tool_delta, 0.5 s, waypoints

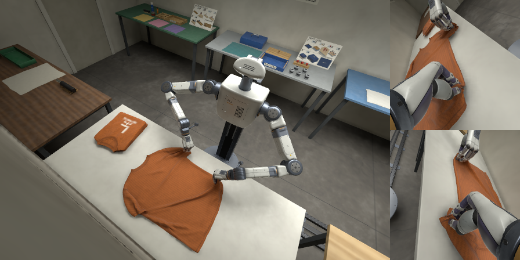R 29 1146 737, -6 100 -3, 43 0 -90, 1, tips 15 30 123, 21 45 124, 4 46 125, -12 47 122, -27 49 110. L 239 1147 506, -5 100 -8, 86 0 -51, 0, tips 14 -36 125, 21 -50 126, 4 -51 126, -13 -48 122, -28 -49 109. Base. Camera 1183, 5 77 63, 100 -7 0

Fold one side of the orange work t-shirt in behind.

R544474493499504475499t505534485i497482490m501490494r500500500l500500500 L539505495500500500500t506458477i497524488m502513493r500501499l500500500 B500500500
